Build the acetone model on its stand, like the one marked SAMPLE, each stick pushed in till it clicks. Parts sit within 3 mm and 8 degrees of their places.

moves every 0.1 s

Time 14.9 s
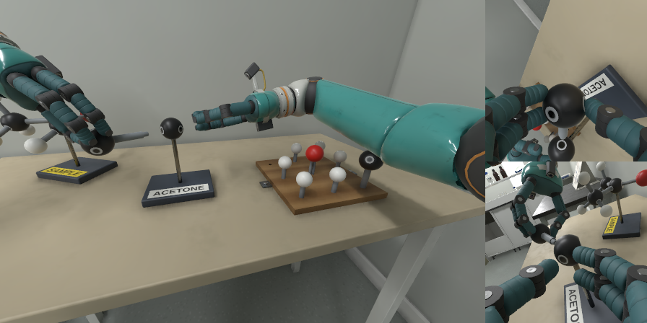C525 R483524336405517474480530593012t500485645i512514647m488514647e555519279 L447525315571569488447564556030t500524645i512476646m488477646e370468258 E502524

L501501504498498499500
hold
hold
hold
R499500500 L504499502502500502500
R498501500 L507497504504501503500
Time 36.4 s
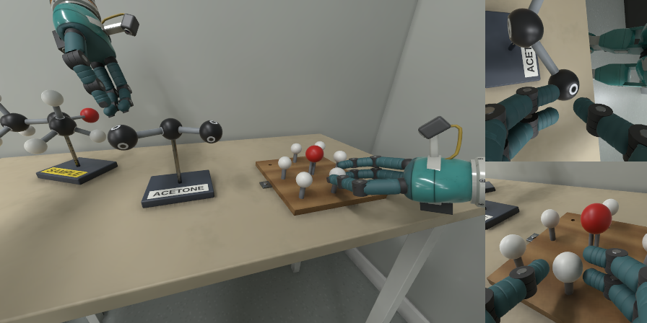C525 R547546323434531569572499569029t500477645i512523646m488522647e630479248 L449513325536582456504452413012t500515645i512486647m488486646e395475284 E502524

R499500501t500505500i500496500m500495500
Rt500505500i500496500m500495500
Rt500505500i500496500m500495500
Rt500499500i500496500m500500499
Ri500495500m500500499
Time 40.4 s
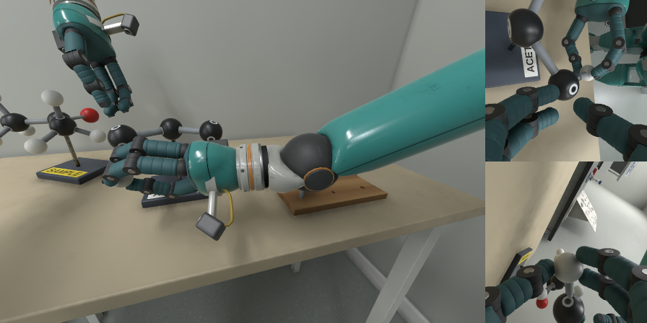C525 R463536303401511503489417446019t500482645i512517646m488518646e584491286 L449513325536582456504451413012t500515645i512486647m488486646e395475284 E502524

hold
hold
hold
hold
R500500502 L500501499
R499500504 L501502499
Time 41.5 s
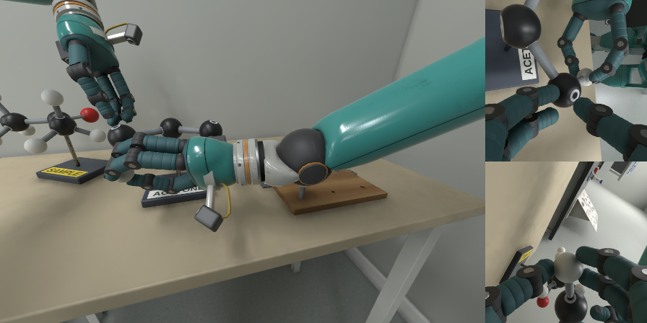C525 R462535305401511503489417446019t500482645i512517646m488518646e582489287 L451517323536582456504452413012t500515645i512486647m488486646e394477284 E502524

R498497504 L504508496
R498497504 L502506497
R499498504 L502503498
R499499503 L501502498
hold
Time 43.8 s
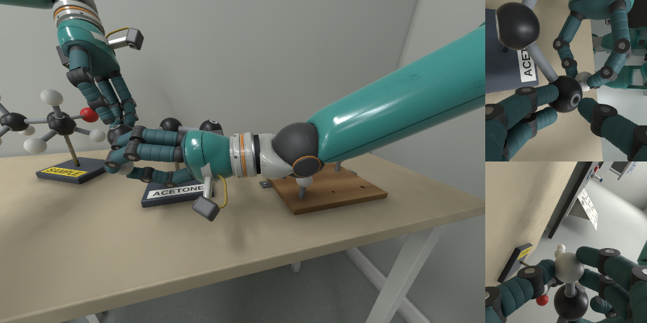C525 R462534308401511503489417446017t500483645i512517646m488518646e580488288 L452519322537582457505452412018t500519645i512484647m488485647e393478283 E502524

R502502496 L499497502i500498501m500498500
L499496501i500498499m500497500
Lm500498500
Li500498499
L500500500
Rt500527486i500480491m500478491
Rt500510497i500493498m500492498
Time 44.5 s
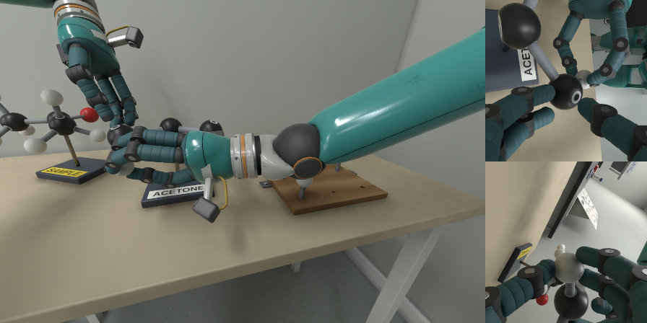C525 R462534307401511503489417446018t500483645i512517646m488518646e581488287 L451518322536582456504451413020t500519645i512482647m488482647e393478283 E502524

Rt500499500i500501500m500501500
Rt500498500i500502500m500502500
Rt500498500i500502500m500502500
hold
Rt500500499m500500499
Ri500501500
Rt500497499i500504500m500502499
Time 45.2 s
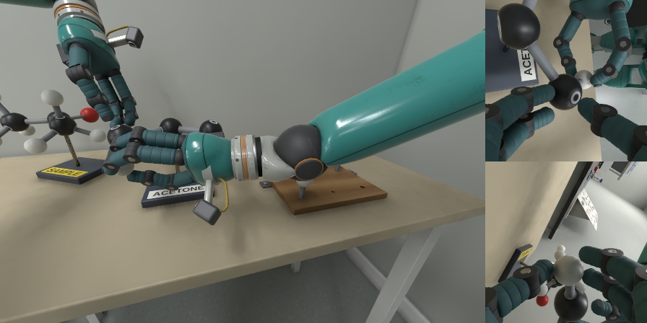C525 R462535307401511503489417446024t500480645i512520646m488522646e581489287 L451518322536582456504452413020t500519645i512482647m488482647e393478283 E502524

R502500500t500493500i500507500m500506500 L499499501
R504500500t500493501m500507500 L499497502
R509499500t500495501m500504500 L497493504
R514498500 L495489506t500496500i500504500m500504500
R517498500499501500500m500499500 L496487508t500496499i500504499m500504499
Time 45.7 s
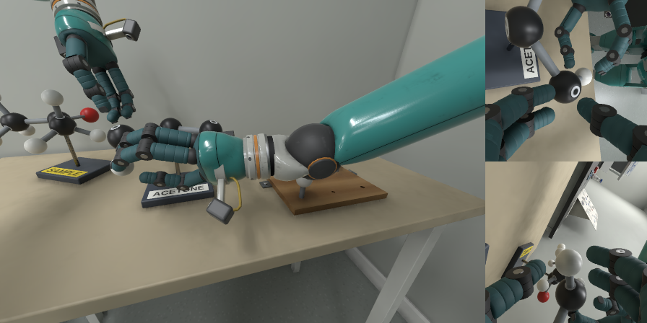C525 R467534307401511504488417446037t500473645i512526646m488528646e584487287 L450514324537582456504452413017t500518645i512483647m488483647e394477284 E502524

R519499499496503500500t500499500e516496494 L501487510499502501500t500485494i500513496m500512496e512487508
R522501500490508500500i500501500e524503490 L511490513497504503500t500496499i500504499m500504499e526482516
R526501501485512500500 L523492516496506505500t500487495i500511496m500511496e540480522
R531502502480515500500 L533495516496507508500t500506503i500495502m500496502e553481524
R533499505477517500500 L540494514496507510500i500495502m500495502e563483522
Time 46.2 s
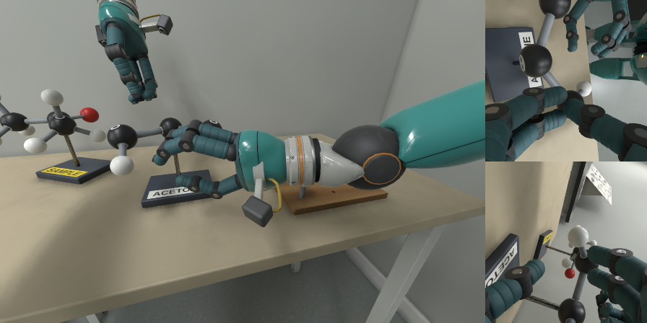C525 R480534308403514520480406472038t500472645i512527646m488527646e599491279 L460510332525582448501447415001t500509643i512491645m488491645e411468293 E502524

R536497506474517500500e538509472 L544495509499506511500t500509504e562484517
R541496507470517500500e532486480 L548499503504504513500e551483509
R544493510467517501500e529468484 L548499500508501513500
R546493512464516502500e529474478 L541503500509498510500
R549495513461515503500 L531507500509497506500
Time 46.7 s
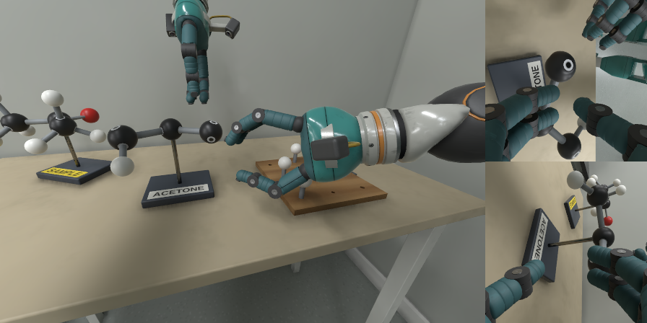C525 R504532313412530536483408536038t500472645i512527646m488527646e616484267 L483510333506590456509455411012t500515645i512486646m488486646e437461297 E502524

R550495515460514505500 L518506500506498503500
R549500514459512507500e525514466 L508507499503499501500
R548504513458509509500
R546507511458507511500 L500501500
R542513508460505513500e503526484
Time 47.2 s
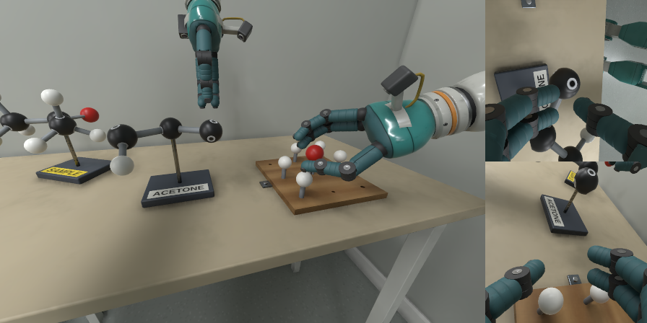C525 R530534319412541524506459591038t500472645i512527646m488527646e628489251 L487512333505592460511460409012t500515645i512486646m488486646e437460297 E502524

R535519504464503514500e497538488
R524523501471501513500e492541492
R512522499480500510500e489535496
R502514499489499505500e491522499
R498508499495499502500e494513500 L500500500
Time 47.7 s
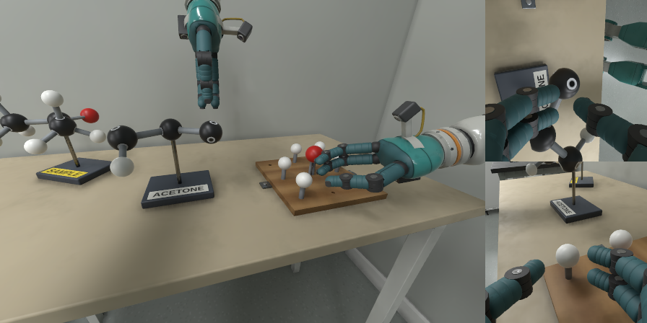C525 R538543319406531511511500599038t500472645i512527646m488527646e624506247 L487512333505592460511460409012t500515645i512486646m488486646e437460297 E502524

R497504500e496509500
Re498505499
R499500500
hold
hold
hold
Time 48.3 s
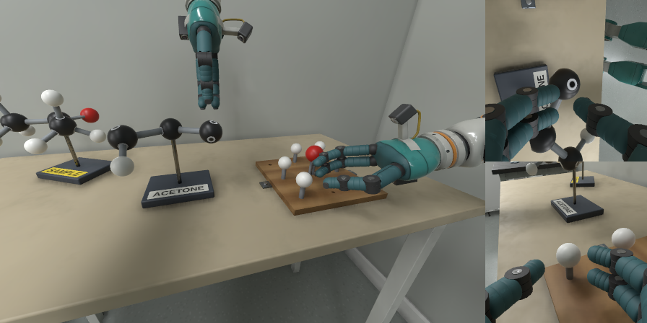C525 R538544319405531510511501599038t500472645i512527646m488527646e623509247 L487512333505591460511460409012t500515645i512486646m488486646e438461297 E502524

R498502500
R496503501
R492504502501501500500
R489504502
R487505501
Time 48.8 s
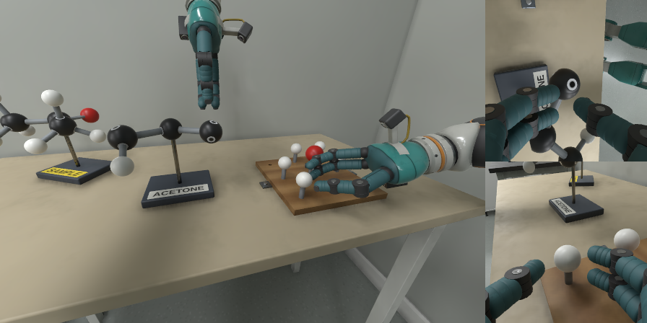C525 R534546319406531511512500599038t500472645i512527646m488527646e622510247 L487512333505591460511460409012t500515645i512486646m488486646e438461297 E502524

R487504501t500504500i500497500m500497500
R491503501t500505500i500496500m500496500
R494502501i500496500
Rt500505500i500496500m500496500
Rt500504500i500496500m500496500
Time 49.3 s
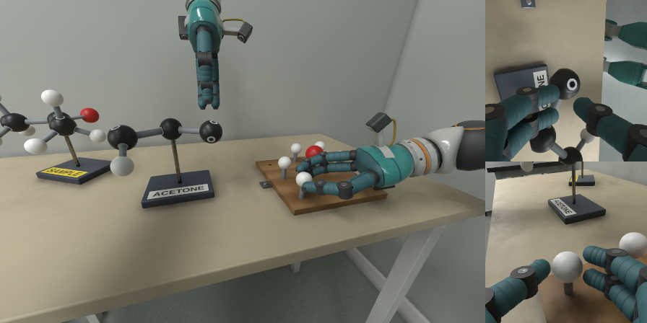C525 R530547320406531511512500599028t500478645i512523646m488522646e620512249 L487512333505591460511460409012t500515645i512486646m488486646e438461297 E502524

R500500500t500504500i500496500
Rt500504500i500496500m500496500
Rt500504500i500496500
Rt500499500i500501500m500496500
Rt500505498i500497499m500497499
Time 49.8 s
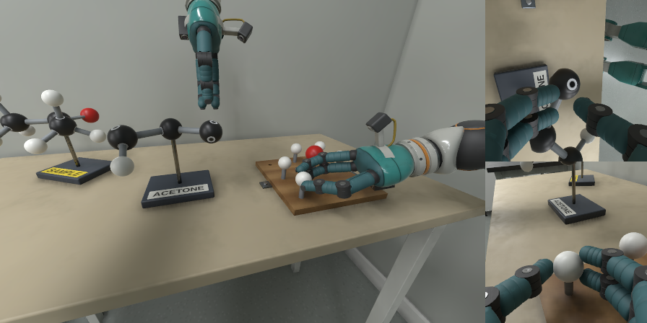C525 R530547320406531511512500599023t500480646i512520647m488519646e620512249 L487512333505591460511460409012t500515645i512486646m488486646e438461297 E502524

R500498500t500513495i500490497m500492497
R500495500t500519492i500486495m500488495
R500488500t500514494i500489496m500490496
R500482500501500499500t500515494i500488496m500489496
R498478500503499499500
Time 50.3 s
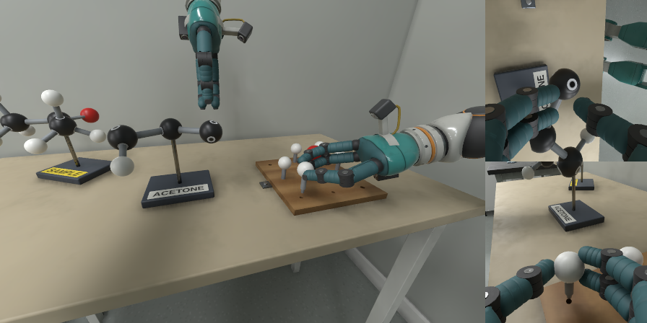C525 R530542320406531512512499599019t500483645i512519646m488518646e621510249 L487512333505591460511460409012t500515645i512486646m488486646e438461297 E502524

R496480499506498499500
R490486496515497498500t500515494m500488496e503494500
R483493493526495496500t500516494i500487496
R475499490538493493500
R470502489546492492500t500517493
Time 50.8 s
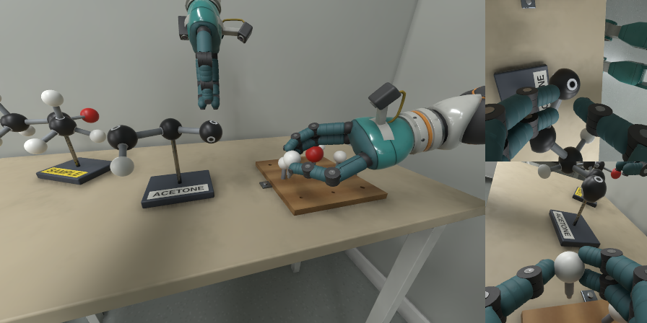C525 R521536317407533518501454589019t500483645i512519646m488518646e622509249 L487512333505591460511460409012t500515645i512486646m488486646e438461297 E502524

R468503488550491491500i500485495m500486496e494516496
R468503488552491491500t500520491i500484494m500485495e492515498
R467503487552490491500
R467503487551490491500
R468503489550491491500m500485494
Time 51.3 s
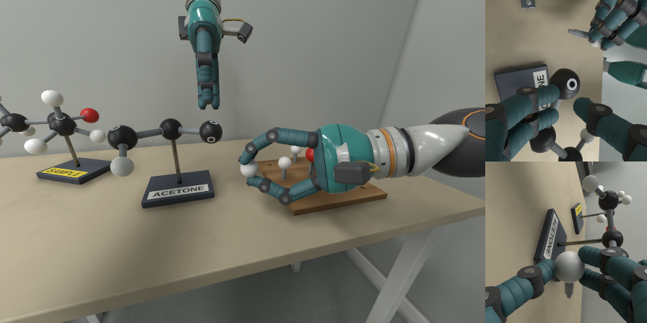C525 R504538311408526530477404512019t500483645i512519646m488518646e617519247 L487512333505591460511460409012t500515645i512486646m488486646e438461297 E502524

R469503490549491491500e484519501
R473501493543492493500e485515504
R478499497534494494500e486511505
R486499502522496496500
R493497504511498498500
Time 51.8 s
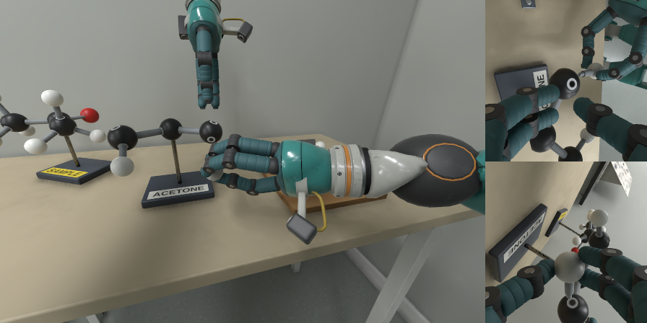C525 R492537309407517533468418453019t500483645i512519646m488518646e609526249 L487512333505592460511460409012t500515645i512486646m488486646e438461297 E502524

R498499503504499499500
R499499502
R500499501
hold
hold
hold
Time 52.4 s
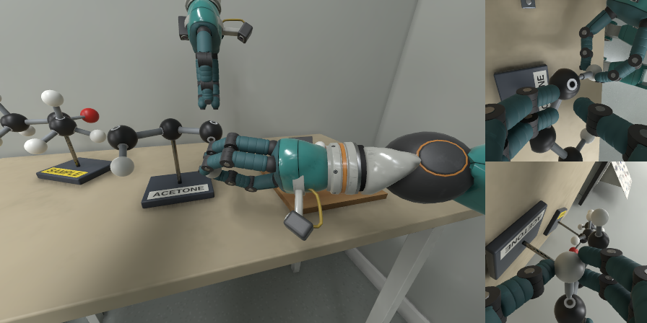C525 R492537310407517533468420450019t500483645i512519646m488518646e608526250 L487512333505591460511460409012t500515645i512486646m488486646e438461297 E502524

R500499503501500500500 L500502499
R499497506503499500500 L501504498
R499497506 L501507497
R499498505 L501510496
R499497505 L501511495
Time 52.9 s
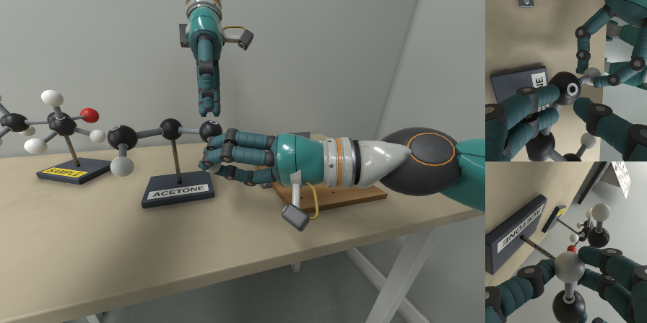C525 R491536313407516532468421447019t500483645i512519646m488518646e607526251 L487516331505591460511460409012t500515645i512486646m488486646e436462297 E502524

R499497505 L501510495
R499497505 L501508496
R500498505 L501506498
R500498503
L500502499
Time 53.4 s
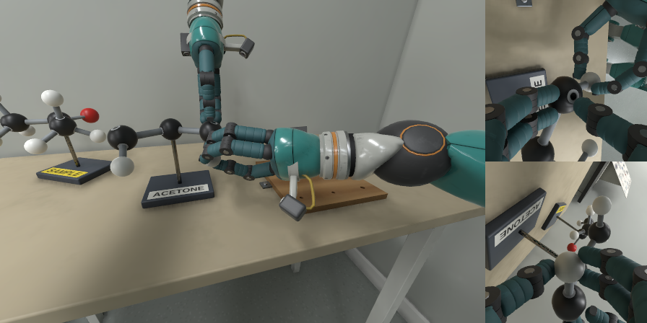C525 R491534315407516532468421448018t500483645i512519646m488518646e606526252 L487519330505592460511460409013t500515645i512486646m488486646e435464297 E502524

hold
hold
R500498503t500528485i500477490m500477490 L500502497
R499497506t500533481i500473487m500473487 L501503494
R499495508t500533480i500472487 L501505492
R499493511i500471487m500473487 L501507490
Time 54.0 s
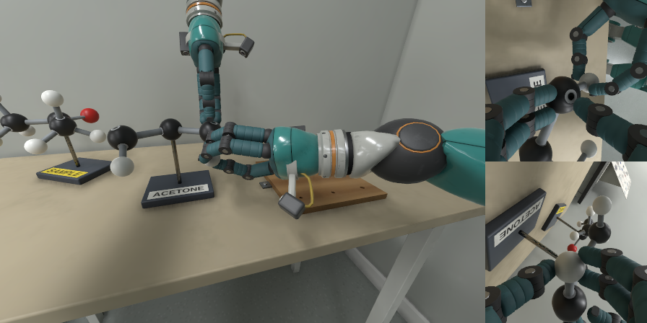C525 R491534315406517531468421448017t500484644i512519646m488518646e606526253 L487518329505592461511461409015t500515645i512483647m488483647e433463297 E502524

R499492512 L502508490i500503500m500504500
R500491513 L502510489i500505500m500506500
R500492513502502501500 Li500507500m500508500
Li500508499m500510499
Li500510499m500511498
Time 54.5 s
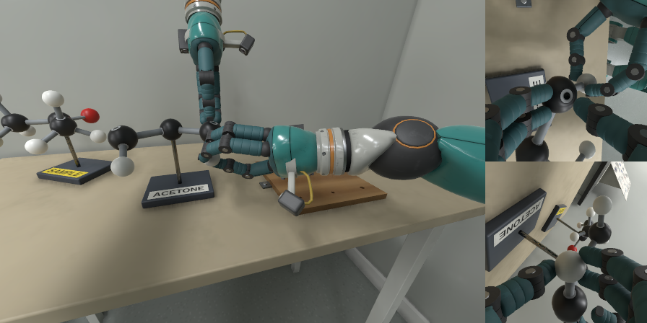C525 R490534316406517530469421448017t500484644i512519646m488517645e605526254 L488518329505593463512463408019t500515645i512480648m488479648e432463297 E502524

Li500511498m500513497
R500492512 Lt500504500i500508498m500510497
R500494509 L501509494
R501496505 L500506498
R501498501 L500503501m500509497
R501500498e504497499 L500500503
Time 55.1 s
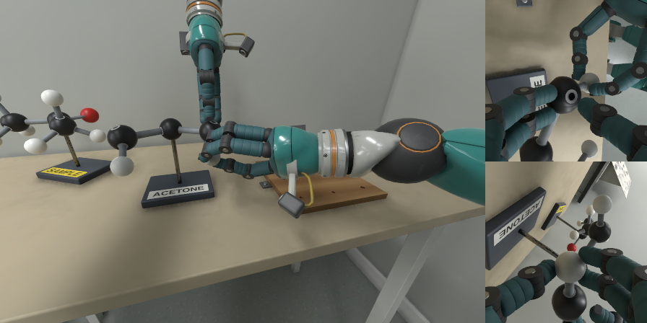C525 R491534315407516532468421447017t500484644i512519646m488517645e606526253 L487518330505592461511461409018t500519646i512485646m488484646e433463297 E502524

R501501497 L500497503
R501501496 L500495502i500501500
R501502496 Li500496500m500496501
L500499500i500495501m500493502
hold
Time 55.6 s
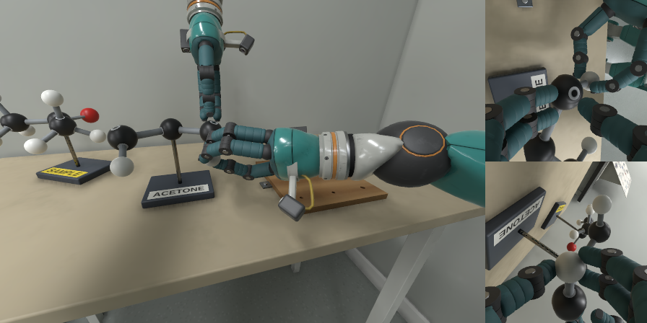C525 R491534315407516533468421447017t500484644i512519646m488518646e606526253 L487517330505592460511460409017t500519646i512485646m488486646e435463297 E502524

hold
Rt500526486i500478491m500479491 Li500498500
Rt500509497i500492498m500493498 Li500499500
Rt500499500i500501500m500501500
Rt500498500i500502500m500502500
Rt500498500i500502500m500502500
hold
